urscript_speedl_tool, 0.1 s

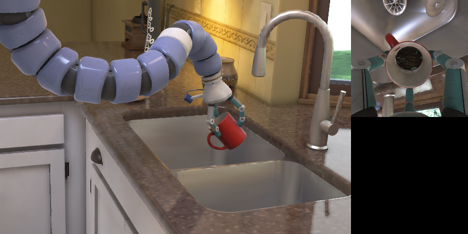R 182 562 1727, 34 94 5, 59 -26 76, 74, tips 0 -48 146, 41 23 146, -35 21 146. Camera 798, 1 30 95, 100 -4 0

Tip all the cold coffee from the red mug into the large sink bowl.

speedl(in_tool([-0.018, -0.017, -0.003, -0.40, -0.51, -0.16]), a=5)
rq_move(150)
set_thumb([0.000, 0.000, 0.000])
set_index([0.000, 0.000, 0.000])
set_middle([0.000, 0.000, 0.000])
